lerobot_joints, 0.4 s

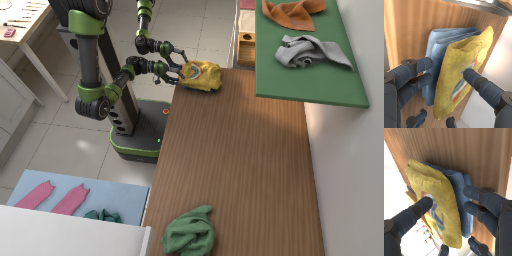R joints -80 -37 117 -94 -79 -71, 323 -66 871, 78 12 -61, -62 10 -78, 39, tips 0 -29 146, 12 27 147, -12 27 147. L joints -81 -34 116 -93 -79 -72, 324 49 871, 78 -13 -61, 62 10 78, 39, tips 0 29 146, 12 -27 146, -12 -27 147. Torso joints 626. Base. Camera 504 -888 1766, -7 51 -86, 99 14 0
{"right_j1.pos": -80.2, "right_j2.pos": -36.8, "right_j3.pos": 117.5, "right_j4.pos": -93.7, "right_j5.pos": -79.2, "right_j6.pos": -71.4, "right_grip.pos": 31, "right_thumb_x.pos": 0.0, "right_thumb_y.pos": -28.5, "right_thumb_z.pos": 145.6, "right_index_x.pos": 11.5, "right_index_y.pos": 27.3, "right_index_z.pos": 146.7, "right_middle_x.pos": -11.5, "right_middle_y.pos": 27.3, "right_middle_z.pos": 146.8, "left_j1.pos": -80.9, "left_j2.pos": -34.4, "left_j3.pos": 116.4, "left_j4.pos": -93.5, "left_j5.pos": -79.5, "left_j6.pos": -72.1, "left_grip.pos": 31, "left_thumb_x.pos": 0.0, "left_thumb_y.pos": 28.6, "left_thumb_z.pos": 145.8, "left_index_x.pos": 11.5, "left_index_y.pos": -27.4, "left_index_z.pos": 146.5, "left_middle_x.pos": -11.5, "left_middle_y.pos": -27.2, "left_middle_z.pos": 146.8, "t1.pos": 626.1, "forward.pos": 0.0, "left.pos": 0.0, "turn_left.pos": 0.0}

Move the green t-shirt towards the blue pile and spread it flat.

{"right_j1.pos": -81.9, "right_j2.pos": -36.9, "right_j3.pos": 117.6, "right_j4.pos": -93.3, "right_j5.pos": -80.9, "right_j6.pos": -71.5, "right_grip.pos": 31, "right_thumb_x.pos": 0.0, "right_thumb_y.pos": -28.6, "right_thumb_z.pos": 145.6, "right_index_x.pos": 11.5, "right_index_y.pos": 27.4, "right_index_z.pos": 146.7, "right_middle_x.pos": -11.5, "right_middle_y.pos": 27.4, "right_middle_z.pos": 146.8, "left_j1.pos": -82.4, "left_j2.pos": -34.5, "left_j3.pos": 116.4, "left_j4.pos": -93.2, "left_j5.pos": -81.0, "left_j6.pos": -72.3, "left_grip.pos": 31, "left_thumb_x.pos": 0.0, "left_thumb_y.pos": 28.0, "left_thumb_z.pos": 145.7, "left_index_x.pos": 11.5, "left_index_y.pos": -27.3, "left_index_z.pos": 146.4, "left_middle_x.pos": -11.5, "left_middle_y.pos": -26.6, "left_middle_z.pos": 146.8, "t1.pos": 626.1, "forward.pos": 0.0, "left.pos": -0.1, "turn_left.pos": 0.0}
